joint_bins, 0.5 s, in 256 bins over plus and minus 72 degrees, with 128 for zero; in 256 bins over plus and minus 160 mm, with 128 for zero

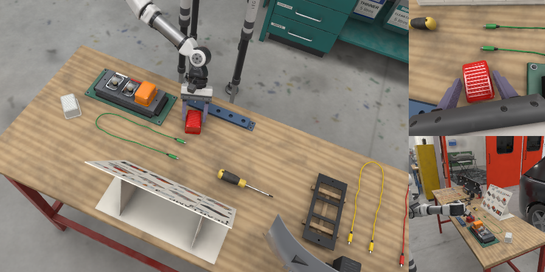R joints 60 97 -105 127 -129 59 73, 751 25 44, 59 8 -81, 15 -99 1, 64. Torso joints 671. Base. Camera 1458 122 1106, -52 -4 -86, -20 98 8

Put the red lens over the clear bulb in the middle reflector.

128 128 128 127 128 128 128 135 128 128 128 128
